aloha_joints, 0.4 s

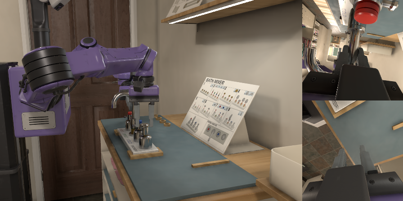R joints 153 72 42 125 -33 -111 3, 393 -296 169, 0 0 -100, 98 -19 0, 34. L joints 141 44 35 127 21 -26 90, 408 14 163, 5 -86 -51, 100 6 0, 21. Torso joints 719. Base. Camera 226 -1140 395, 22 96 -17, 98 -22 -1
[2.460, 0.761, 0.606, 2.223, 0.369, -0.460, 1.577, 0.23, 2.666, 1.258, 0.724, 2.186, -0.583, -1.938, 0.048, 0.36, 0.719, 0.000, 0.000, 0.000]

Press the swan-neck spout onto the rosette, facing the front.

[2.382, 0.769, 0.617, 2.219, 0.354, -0.424, 1.514, 0.00, 2.666, 1.258, 0.724, 2.186, -0.583, -1.938, 0.048, 0.36, 0.719, 0.000, 0.000, 0.000]
